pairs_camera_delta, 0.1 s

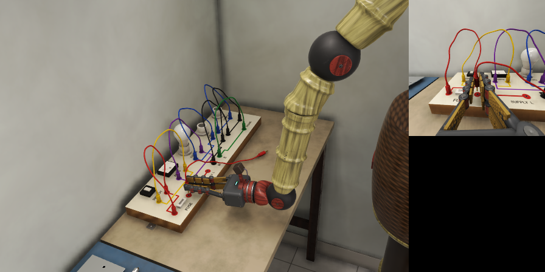R -40 150 1226, -91 -5 42, 37 -55 75, 12. Base. Camera 878, -9 -83 -55

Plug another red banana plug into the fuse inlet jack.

position x=+1 y=+1 z=+1 rotation rx=+0.4 ry=-0.1 rz=+0.1 grip=-12 | base forward=+0 left=+0 turn_left=+0.0
